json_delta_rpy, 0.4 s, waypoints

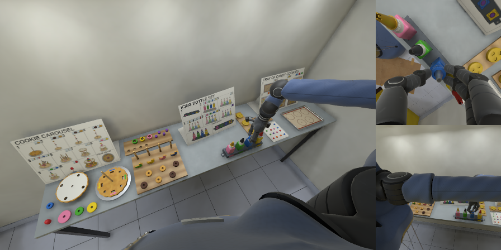R 550 -554 118, 0 1 -100, 78 -62 0, 28, tips 0 -27 177, 15 22 179, -15 24 178. Base. Head -15 50. Camera 138 -21 885, 61 -16 -77, -26 -97 0

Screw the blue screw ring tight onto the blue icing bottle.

{"arm": {"position": {"x": -0.6, "y": -1.2, "z": 0.3}, "rotation": {"roll": -0.1, "pitch": 0.0, "yaw": 0.3}, "grip": 0.23, "thumb": {"thumb_x": 0.0, "thumb_y": -2.6, "thumb_z": 0.0}, "index": {"index_x": 0.0, "index_y": 6.7, "index_z": -0.1}, "middle": {"middle_x": 0.0, "middle_y": 3.2, "middle_z": 0.0}}, "base": {"forward": 0.0, "left": 0.1, "turn_left": 0.0}, "head": {"pan": 0.1, "tilt": 0.0}}
